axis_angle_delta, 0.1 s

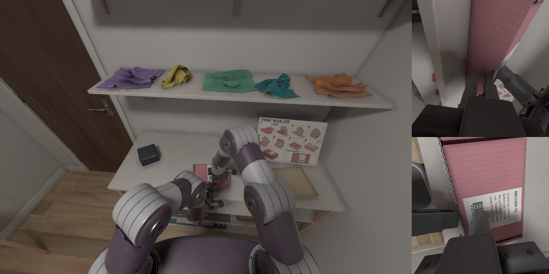R 491 -58 79, 24 7 -97, 97 1 24, 0. L 434 -51 52, 80 -40 -45, 49 0 87, 16. Base. Camera 23 0 859, 72 -1 -70, -1 -100 0

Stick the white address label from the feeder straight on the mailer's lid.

right position: -0.9 -0.1 -0.9; rotation: -0.14 0.97 -0.18 2.0; gripper: 0.0
left position: 0.4 -0.2 0.0; rotation: -0.21 0.83 -0.51 0.2; gripper: 1.6
base: 0.0 0.0 0.0
